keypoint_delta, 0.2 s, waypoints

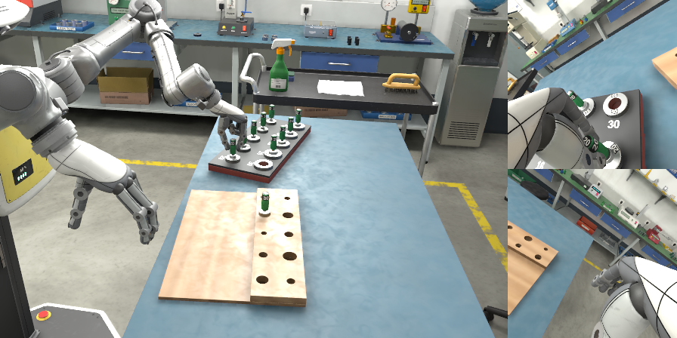R -207 433 637, 0 100 0, 99 0 -15, 104, tips 9 -10 133, 25 112 135, 7 113 135, -11 113 131. L -41 614 1344, 2 100 0, -97 2 -22, 7, tips 16 -33 134, 18 -64 136, 7 -49 68, -11 -47 60. Base. Camera 694, 2 46 89, 100 -3 0

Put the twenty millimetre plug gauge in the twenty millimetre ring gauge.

R501500500499500500499500500 L500497501495499498504499500t500501500i500500499m500500500r500501500 B500500500
